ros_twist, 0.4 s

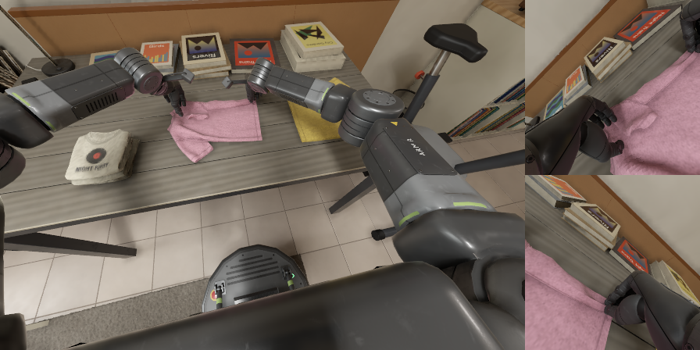R 753 -110 765, 16 -1 -99, 99 0 16, 0, tips 15 40 125, 21 52 126, 4 47 124, -12 47 122, -28 49 110. L 699 151 799, 0 0 -100, -100 9 0, 35, tips 15 -22 124, 21 -72 125, 4 -72 126, -12 -73 121, -27 -74 109. Base. Head -12 52. Camera 148 -15 1248, 45 -13 -88, -20 -98 4

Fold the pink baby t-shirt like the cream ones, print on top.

right_twist: {linear: {x: 0.000, y: 0.000, z: 0.000}, angular: {x: 0.00, y: 0.00, z: 0.00}}
right_gripper: {position: 0.000}
right_thumb: {thumb_x: 0.000, thumb_y: 0.000, thumb_z: 0.000}
right_index: {index_x: 0.000, index_y: 0.000, index_z: 0.000}
right_middle: {middle_x: 0.000, middle_y: 0.000, middle_z: 0.000}
right_ring: {ring_x: 0.000, ring_y: 0.000, ring_z: 0.000}
right_little: {little_x: 0.000, little_y: 0.000, little_z: 0.000}
left_twist: {linear: {x: -0.006, y: -0.009, z: -0.004}, angular: {x: 0.00, y: 0.00, z: 0.17}}
left_gripper: {position: 0.035}
left_thumb: {thumb_x: 0.000, thumb_y: 0.000, thumb_z: 0.000}
left_index: {index_x: 0.000, index_y: 0.000, index_z: 0.000}
left_middle: {middle_x: 0.000, middle_y: 0.000, middle_z: 0.000}
left_ring: {ring_x: 0.000, ring_y: 0.000, ring_z: 0.000}
left_little: {little_x: 0.000, little_y: 0.000, little_z: 0.000}
cmd_vel: {linear: {x: 0.000, y: 0.000}, angular: {z: 0.000}}
head: {pan: 0.00, tilt: 0.00}
